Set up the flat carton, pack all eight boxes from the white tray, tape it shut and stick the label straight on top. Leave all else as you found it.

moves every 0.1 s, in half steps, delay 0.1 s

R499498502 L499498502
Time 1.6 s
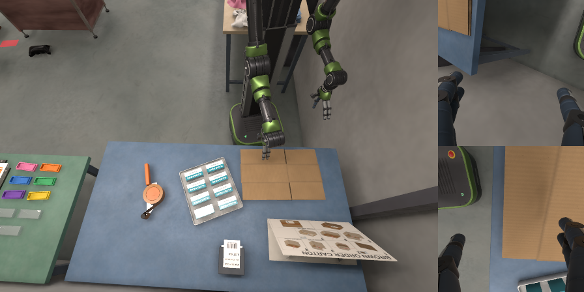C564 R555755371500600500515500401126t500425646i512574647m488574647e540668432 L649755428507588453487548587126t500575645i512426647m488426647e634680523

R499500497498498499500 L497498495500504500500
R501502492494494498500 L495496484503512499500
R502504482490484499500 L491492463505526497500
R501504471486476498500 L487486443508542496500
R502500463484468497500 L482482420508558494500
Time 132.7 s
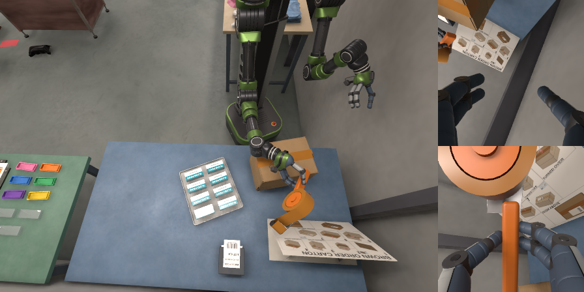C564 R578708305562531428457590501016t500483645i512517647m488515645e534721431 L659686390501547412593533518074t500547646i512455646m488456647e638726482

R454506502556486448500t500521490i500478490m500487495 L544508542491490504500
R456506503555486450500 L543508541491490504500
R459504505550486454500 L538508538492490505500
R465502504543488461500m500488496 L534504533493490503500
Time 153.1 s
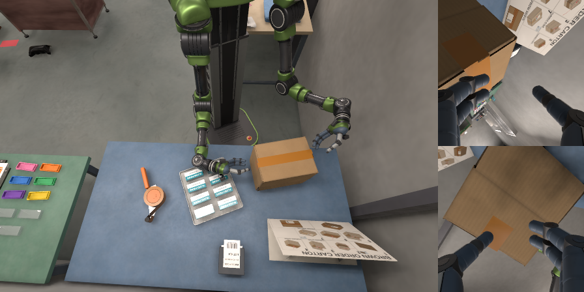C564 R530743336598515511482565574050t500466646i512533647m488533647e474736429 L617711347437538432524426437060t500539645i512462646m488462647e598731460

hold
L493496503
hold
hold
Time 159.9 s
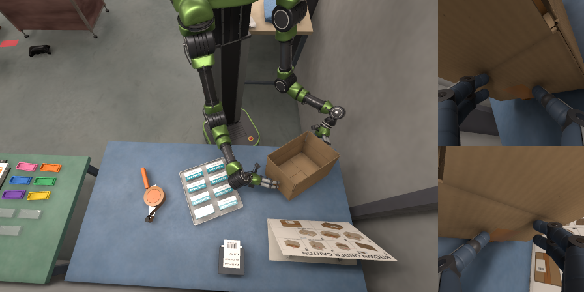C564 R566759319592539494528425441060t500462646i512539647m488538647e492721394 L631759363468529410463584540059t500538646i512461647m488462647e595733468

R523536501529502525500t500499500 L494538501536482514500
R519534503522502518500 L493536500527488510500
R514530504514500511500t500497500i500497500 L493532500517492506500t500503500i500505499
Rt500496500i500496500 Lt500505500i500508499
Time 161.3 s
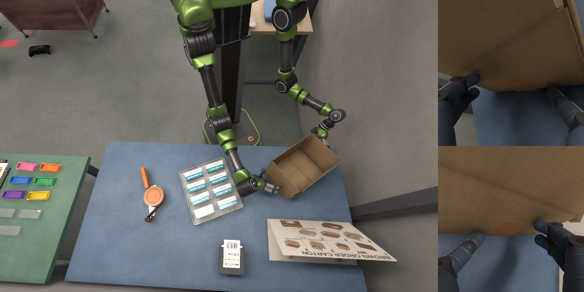C564 R567767318586552501537439430072t500451646i512540647m488541647e496713385 L633765364475542413453574549108t500565645i512438648m488441647e596733467

R473496483t500506500i500502500 L536468506462504474500t500521493m500491499
R479496484498502499500 L534454495448504462500t500514494
R487492487499502497500t500504500 L531440489439504454500t500508496
R489492488499504497500 L522426483435502449500t500502499m500499500
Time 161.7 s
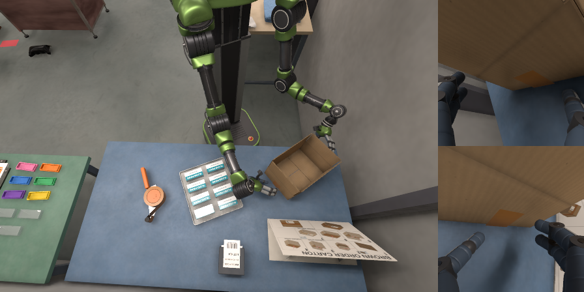C564 R563766315586551500537438430069t500456646i512541647m488542647e495712383 L639758364478525406466589532126t500585640i512429647m488430647e594734471

R489490491499504497500 L515418484434502447500t500490505
R488492490 L510414485434500447500t500487506
R489492491499502497500 L507414485434498447500t500488505
R490492489499502497500 L504412486437496446500
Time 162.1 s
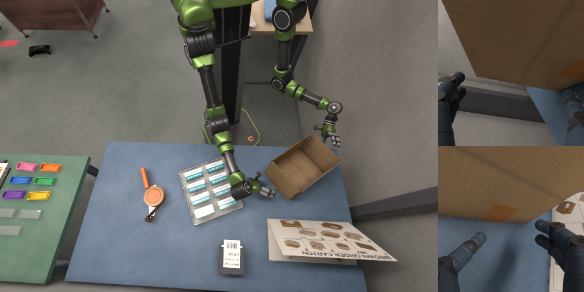C564 R561765312587550498534438430068t500456646i512542647m488542647e494712383 L642744360479494402498600494126t500576644i512429647m488429647e590735475

R489492491499504497500 L501412487440494445500
R489492491 L498408489441490444500t500499500
R488492490498504499500 L496406491442488442500
R488492490499502497500 L494404491445484441500
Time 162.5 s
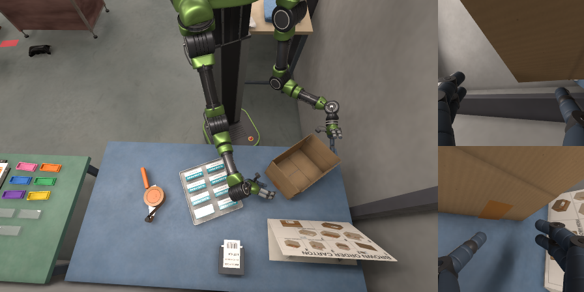C564 R560764310587549496532437429068t500456646i512542647m488542647e493711382 L642728358476467409531587460126t500572646i512429647m488429647e588736476

R488492490498504496500 L491404492448480441500
R489490488 L486402489451474438500
R489490488499504497500 L481402485458470435500
R489490488499504497500 L471406479466464434500
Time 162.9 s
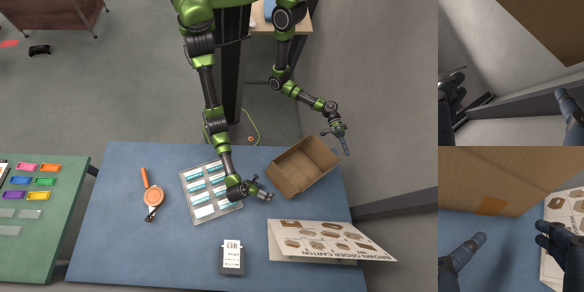C564 R558763308588547494530436429068t500456646i512542647m488542647e492711381 L641710356471450418563554444126t500572646i512429647m488429647e588736475

R488490490499504497500 L461414473474460436500
R488490490 L454432471483460444500
R488490490499502497500 L454450471493462455500
R489492491499502497500 L454462471499464461500
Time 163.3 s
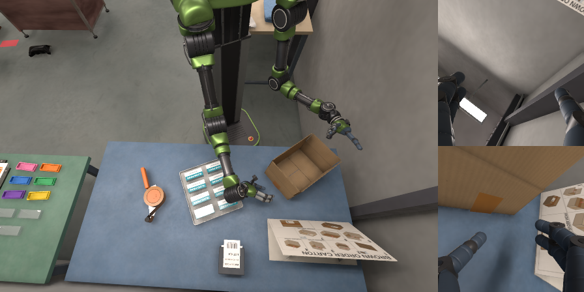C564 R556761305589546492527435429068t500456646i512542647m488542647e491710380 L634696351470450419588518457126t500572646i512429647m488429647e586736474

R489492491498504496500 L444472465504462460500
R489490488 L430480458512454455500
R487490487498504496500 L420488454521450456500
R487488487498504496500 L417500455530450460500
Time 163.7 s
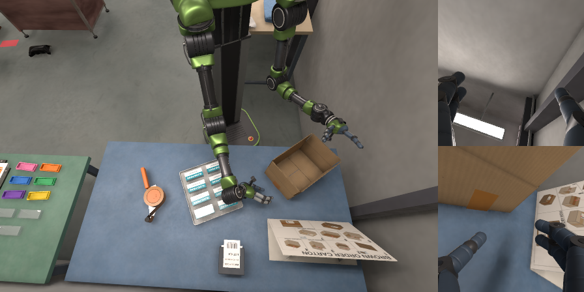C564 R554760303589544490525434429068t500456646i512542647m488542647e489710379 L625692344480460411598495480126t500572646i512429647m488429647e582736474

R486490489 L417512459540454466500
R486490489499504497500 L415522465551458471500
R487488487499504497500 L413528476562464478500
R489490488499506497500 L410534488571472486500
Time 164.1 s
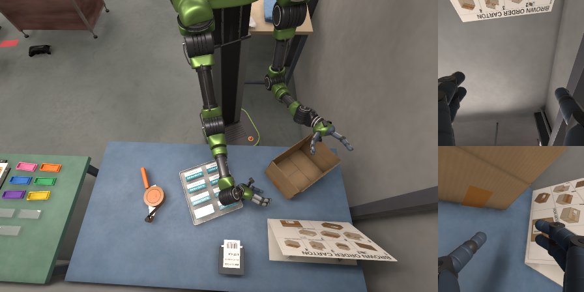C564 R552758300590542488522433429068t500456646i512542647m488542647e488709378 L611695336501486401597477504126t500572646i512429647m488429647e579736471

R489490488 L406540507577478490500
R486490489497504498500 L404542524580484494500
R486488489498504496500 L401546544583490496500
R488490490498504496500 L399552559584494499500
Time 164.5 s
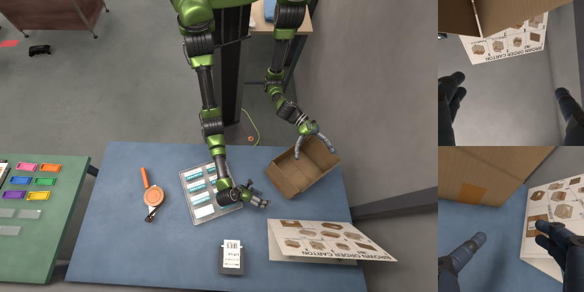C564 R550757298590541485519432429068t500456646i512542647m488542647e487709378 L595703337514530406595469505126t500572646i512429647m488429647e575734463

R490490489499504497500 L400560572583498500500
R490490489499504497500 L402568580582502502500
R489488488 L410578583578506504500
R488488490497504498500 L415590581577508506500
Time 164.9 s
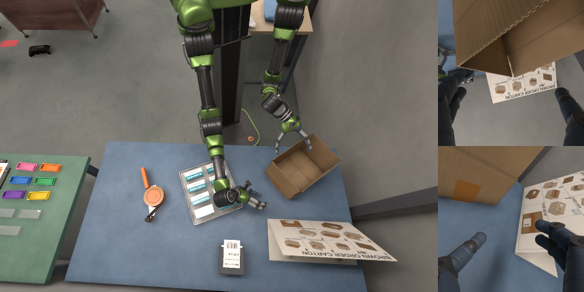C564 R548756295591539483516432429068t500456646i512542647m488542647e486708377 L577715350515570430595471491126t500572646i512429647m488429647e569732457

R489490491497504498500 L427604574573510508500
R491492492 L438616565570514509500
R491490492499504497500 L452630553566518511500
R491490492 L465648544565522513500
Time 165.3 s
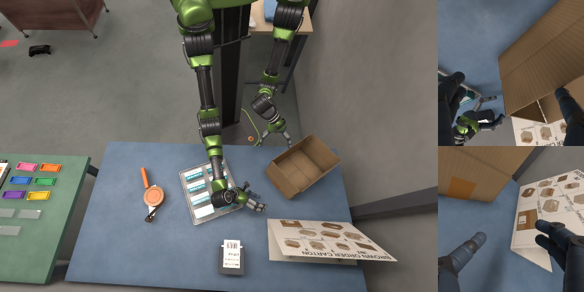C564 R545754293591538481514431429068t500456646i512542647m488542647e485707376 L563731362508593464595481474126t500581642i512429647m488429647e566731455

R494494491499504497500 L480650528558522518500
R494492491 L487630520548522514500
R493492496 L490604515537520512500
R494492498 L495576511525516509500
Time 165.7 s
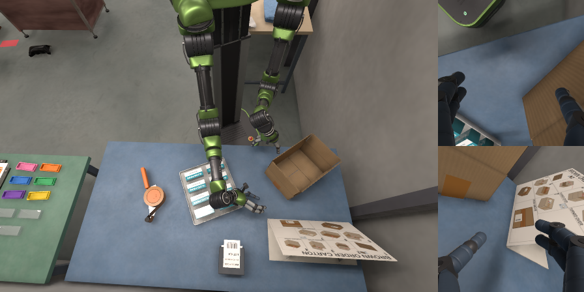C564 R544753291591536479511430429068t500456646i512542647m488542647e484707375 L559758368498600498591501458126t500572645i512429647m488429647e567731455

L498546506515510507500
L501522503
R501498503
L502500501500500500500
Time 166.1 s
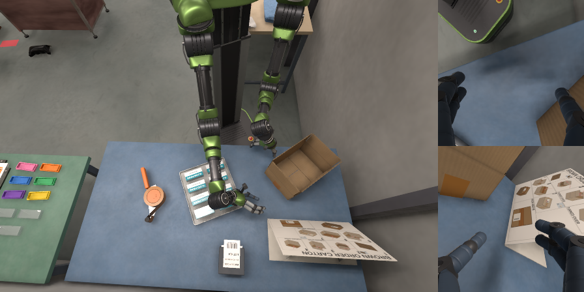C564 R543753291591536479511430429068t500456646i512542647m488542647e484706375 L558766369495600507588508453126t500572645i512429647m488429647e568731454

hold
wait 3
R501496506
L502500504
hold
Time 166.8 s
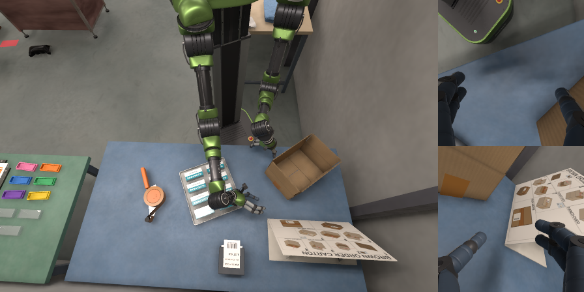C564 R543752291591536479511430429068t500456646i512542647m488542647e484707375 L558766369495600507588508453126t500572645i512429647m488429647e568731454

hold
hold
L501496503
R501488503e501488498 L501488503e499490497
R501472503e501472498 L501472503e499472497
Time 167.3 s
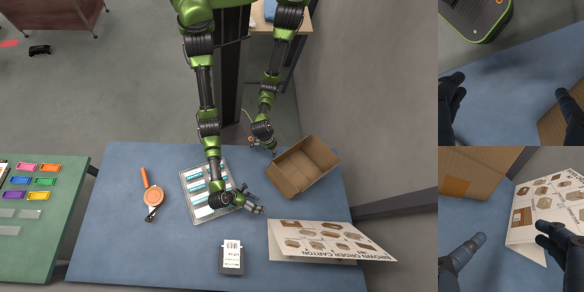C564 R543752291591536479511430429068t500456646i512542647m488542647e484707375 L558766369495600507588508453126t500572645i512429647m488429647e568731454

R501452503e501456498 L502454501e500456496
R501438503e500448500 L501440503e499448494
R502438504e501448498 L501440503e499448494
R501444503e501448498 L501444503e500448496
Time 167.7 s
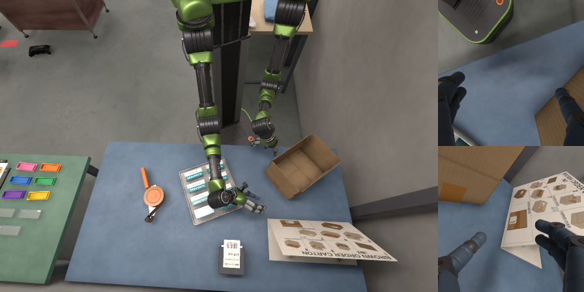C564 R543744291591536479511430429068t500456646i512542647m488542647e484699376 L558758369495600507588508453126t500572645i512429647m488429647e568723454

R501448503e501448498 L502450501e500448496
R501450503e499446497 L502452501e499448497
R501458503e500444496 L501460503e500450500
Re500458496 L501476503e503464499
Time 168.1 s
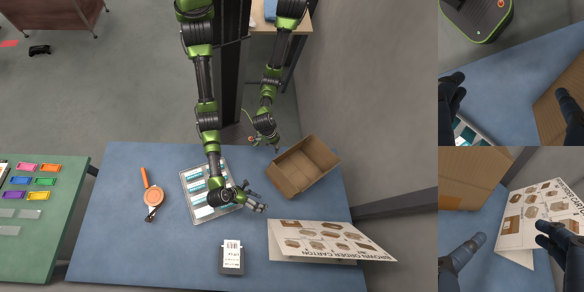C564 R543736291591536479511430429068t500456646i512542647m488542647e484691376 L558749369495600507588508453126t500572645i512429647m488429647e568714454

hold
hold
hold
hold
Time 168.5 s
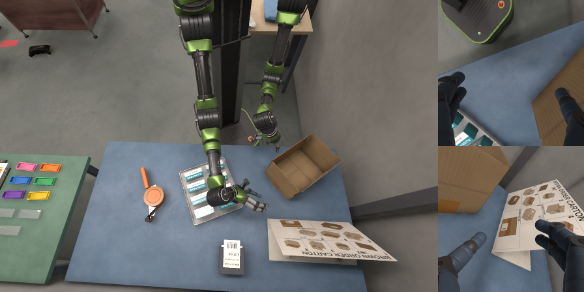C564 R543734291591536479511430429068t500456646i512542647m488542647e484688375 L558748369495600507588508453126t500572645i512429647m488429647e568712454

hold
B500500499
B501499492
B504498480
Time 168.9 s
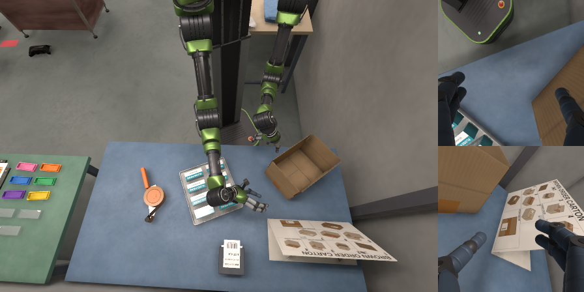C564 R542734291591536478511430429068t500456646i512542647m488542647e483688376 L557747369495600507588508452126t500572645i512429647m488429647e567712454

B507496465
B510495451
B512494440
B514493432
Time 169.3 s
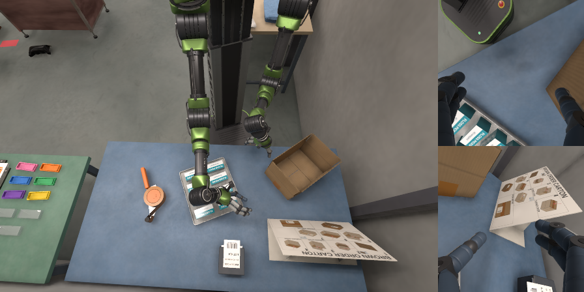C564 R516734285587536466501430428068t500456646i512542647m488542647e469688377 L541748360496600508581508441126t500572645i512429647m488429647e563712443

B514492427
B515492425
B514492426
B513493430
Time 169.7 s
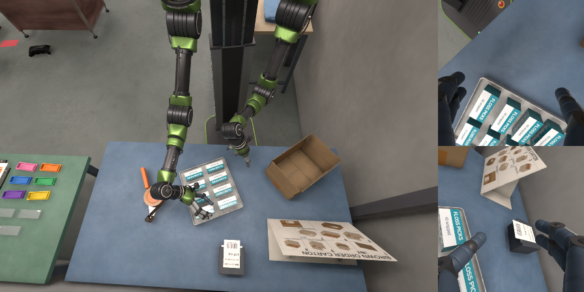C564 R472734283578536449486430430068t500456646i512542647m488542647e446688383 L513748351498600509566508425126t500572645i512429647m488429647e552712428

B512494438
B510495450
B507496463
R506496502 B504498477
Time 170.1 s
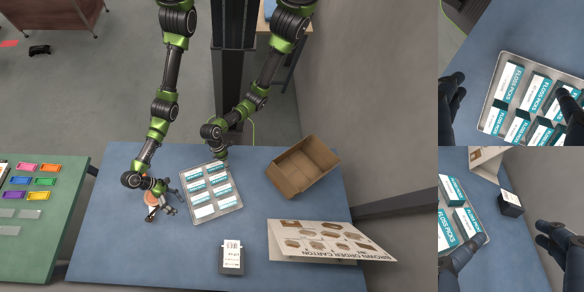C564 R442734288569536437475430433068t500456646i512542647m488542647e431688391 L492748349499600509554508416126t500572645i512429647m488429647e543712419

hold
hold
hold
hold
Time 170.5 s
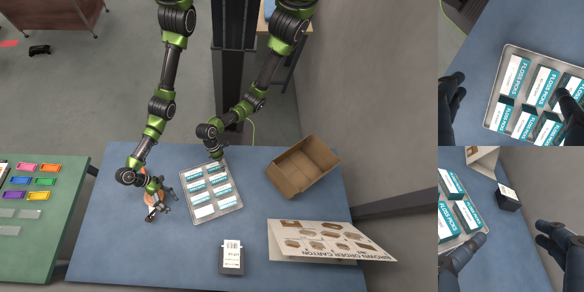C564 R439734289568536436474430433068t500456646i512542647m488542647e430688392 L491747349499600509553508415126t500572645i512429647m488429647e542712418

hold
L500508490498506500500
L501516480494514500500
L501526468490522500500
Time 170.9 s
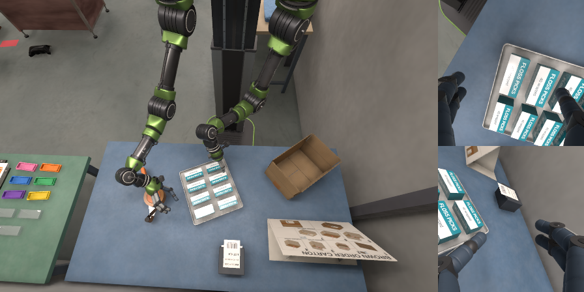C564 R439734288568536436474430433068t500456646i512542647m488542647e429688392 L490749347499600508550507414126t500572645i512429647m488429647e542712418

L500532462488526500500
L500532460488526502500
L499526466490522502500
L501516480492514502500
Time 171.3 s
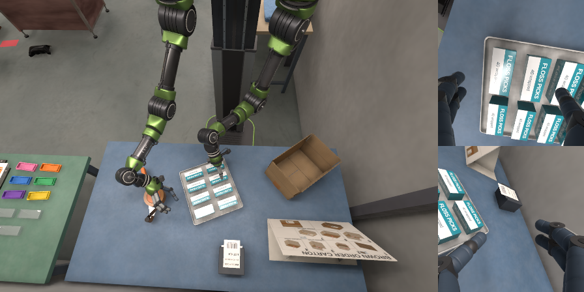C564 R439734288568536436474430433068t500456646i512542647m488542647e430688392 L490754340500600502536502407126t500572645i512429647m488429647e543712417

hold
hold
L502498502
hold
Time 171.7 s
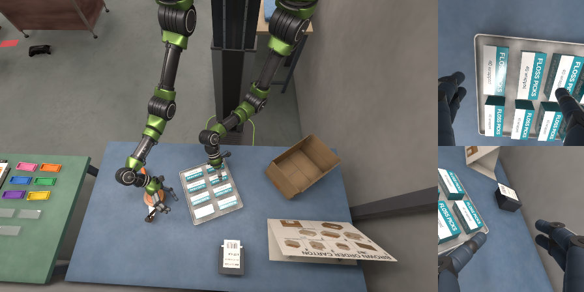C564 R439734289568536436474430433068t500456646i512542647m488542647e429688392 L490755339500600500534500406126t500572645i512429647m488429647e543713418

R504498502 Lt500501500i500499500m500499500
L502506502
L502514502m500499500
L502526502
L502536502
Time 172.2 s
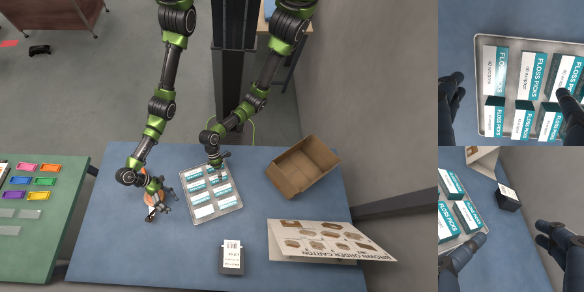C564 R439734288568536436474430433068t500456646i512542647m488542647e430688392 L490757339500600500534500406126t500573645i512428646m488428646e543713418

L502546502
L502552502
L502550502
L502544502
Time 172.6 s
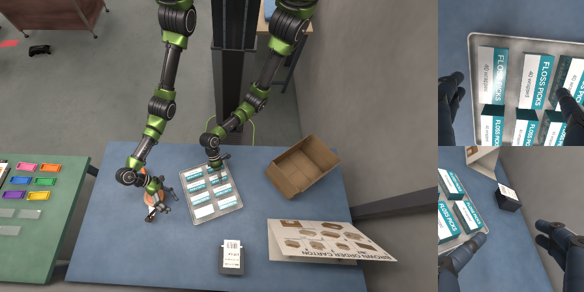C564 R439734288568536436474430433068t500456646i512542647m488542647e430688392 L490765339500600500534500406126t500573645i512428646m488428646e544713419

L502534502
L502528502
L502518502
L502512502
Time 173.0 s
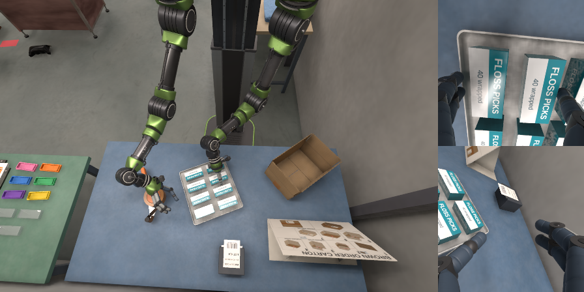C564 R439734288568536436474430433068t500456646i512542647m488542647e430688392 L490771339500600500534500406126t500574645i512428646m488428646e544713419

hold
hold
hold
Lt500495500i500505500m500505500
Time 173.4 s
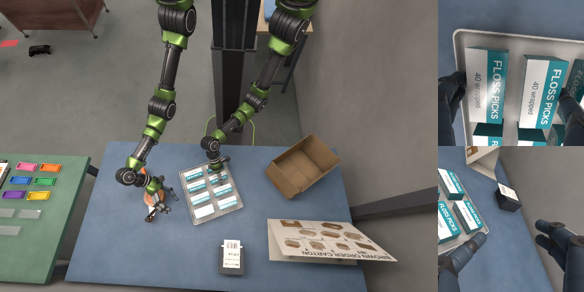C564 R439734288568536436474430433068t500456646i512542647m488542647e430688392 L490772339500600500534500406126t500574645i512428646m488428646e544713419

Lt500488500i500512500m500512500
L502500500t500488500i500512500m500512500
Lt500488500i500512500m500512500
Lt500488500i500512500m500511500
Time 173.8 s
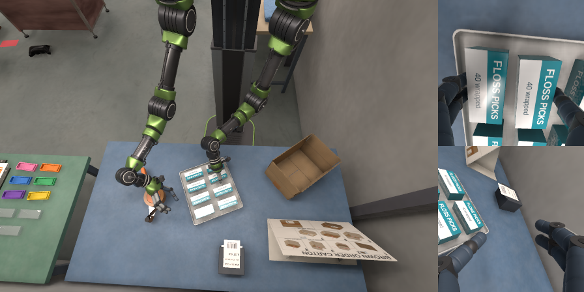C564 R439734288568536436474430433068t500456646i512542647m488542647e430688392 L490773339500600500534500406103t500560646i512441647m488441647e544713419

L502498502i500506500m500506500
Lt500493501i500505501m500505501
Lt500485500i500512500m500511500
Lt500477499i500520500m500519500
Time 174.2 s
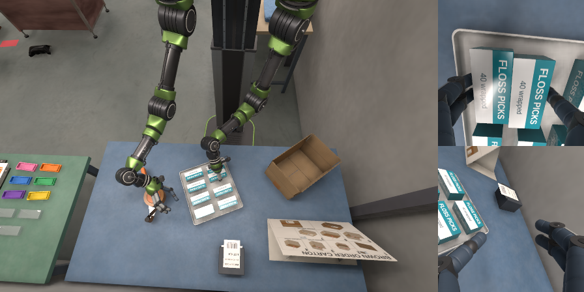C564 R439734288568536436474430433068t500456646i512542647m488542647e430688392 L490773339500600500534500406088t500552646i512447647m488447647e544713419

Lt500475498i500521499m500520499
Lt500475497i500522499m500521499
Lt500477498i500521499m500520499
Lt500480498i500519499m500518499
Lt500482499i500517500m500516500
Lt500483500i500516500m500515500
Lt500484500i500514500m500513500
Lt500485500i500513500m500512500
Lt500485500
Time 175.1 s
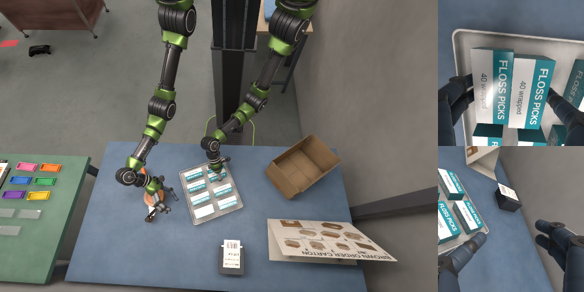C564 R439734288568536436474430433068t500456646i512542647m488542647e430688392 L490773339500600500534500406085t500551645i512449647m488449647e544713419

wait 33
L502492502
L502484502
L502468502
L506452500
L518430497500498500500
